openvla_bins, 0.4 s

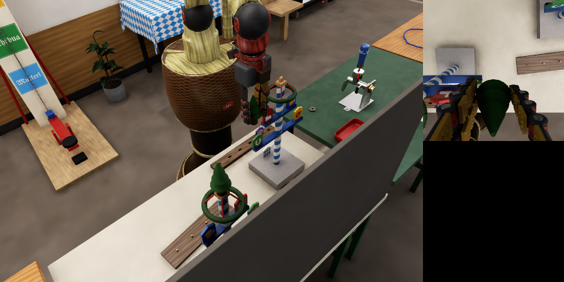R 125 -82 925, 11 71 69, -75 51 -41, 44. Base. Camera 1012, -10 -71 -69

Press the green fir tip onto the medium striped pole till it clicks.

166 65 122 129 131 131 68 128 128 128
